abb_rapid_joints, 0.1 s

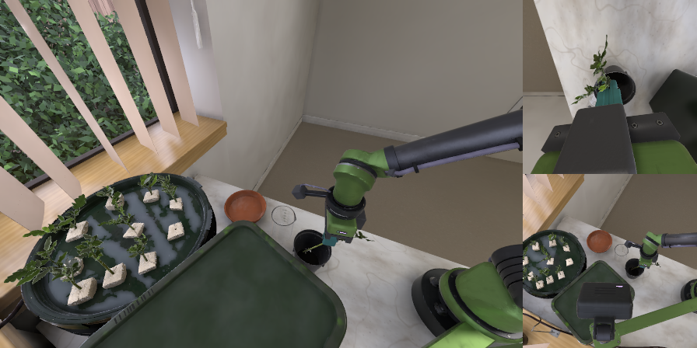R joints -50 7 -2 121 -17 63 155, 215 237 833, -2 -3 -100, -83 56 0, 3. Camera 58 471 1253, 69 -26 -67, -35 -94 0
MoveAbsJ [-49.6,7.3,-1.8,120.8,-17.3,63.3,155.2], vmax, fine, tool0;
g_MoveTo 3.0;

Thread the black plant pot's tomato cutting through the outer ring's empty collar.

MoveAbsJ [-49.4,1.7,-1.8,118.8,-20.6,72.7,151.9], vmax, fine, tool0;
g_MoveTo 4.6;
